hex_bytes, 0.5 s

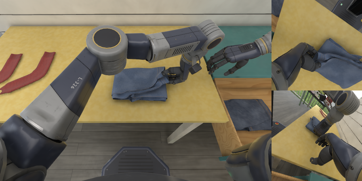R 353 407 345, -18 98 1, -98 -18 4, 60, tips 15 9 124, 21 84 125, 4 84 125, -13 84 122, -28 87 109. L 133 453 352, -72 65 24, -61 -76 21, 21, tips 15 -28 125, 21 -65 125, 4 -65 125, -12 -65 122, -27 -67 109. Base. Head 0 58. Camera 1313, 0 85 53, 100 0 0

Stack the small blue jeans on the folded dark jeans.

7FE7D37F78008008005F68008008008008008008008008008008008008008008007F17DD6828558337E0C078008008007FF7F38018007E68017FF7DB8018007E5800800800800800800
